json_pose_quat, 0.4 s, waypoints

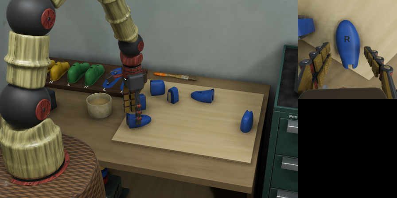R 520 -124 833, 0 0 -100, -80 -60 0, 72. Base. Camera -886 -600 1822, 81 24 -53, 27 -96 -2
{"arm": {"position": [0.520, -0.124, 0.833], "rotation": [0.000, -0.895, 0.445, -0.001], "gripper": 0.072}, "base": [0.000, 0.000, 0.000]}

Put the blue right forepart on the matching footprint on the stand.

{"arm": {"position": [0.519, -0.124, 0.816], "rotation": [0.001, -0.895, 0.446, -0.002]}}
